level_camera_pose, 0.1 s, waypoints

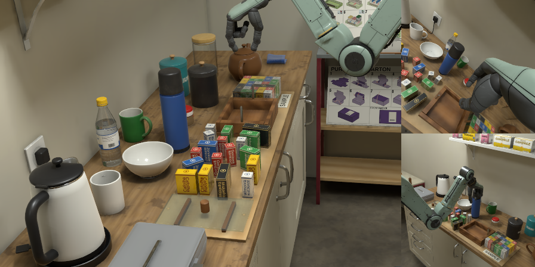R 92 479 1637, -1 100 1, -99 -1 14, 23, tips 19 26 149, 20 83 150, 8 53 89, -14 49 80. Camera 776, -4 42 91, 100 9 0
R523620659499600501401499514023t500500500i500500500m500500500r500500500

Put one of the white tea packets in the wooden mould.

R522623652499600500401499515018t500503500i500498499m500499499
